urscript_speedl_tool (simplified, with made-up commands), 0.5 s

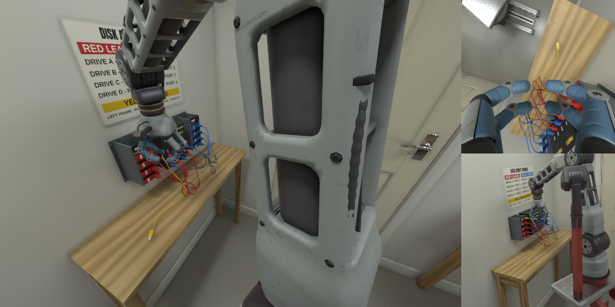R -199 275 428, 1 100 6, -100 0 8, 20, tips 19 -18 131, 18 18 130, -18 18 130, -18 -18 131. Base. Camera 1414, 0 51 86, 100 0 0

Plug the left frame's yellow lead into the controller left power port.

speedl(in_tool([0.089, 0.029, 0.133, 0.09, 0.05, 1.78]), a=5)
rq_move(214)
set_thumb([0.000, 0.000, 0.000])
set_index([0.000, 0.000, 0.000])
set_middle([0.000, 0.000, 0.000])
set_ring([0.000, 0.000, 0.000])
set_base([0.000, 0.000, 0.000])
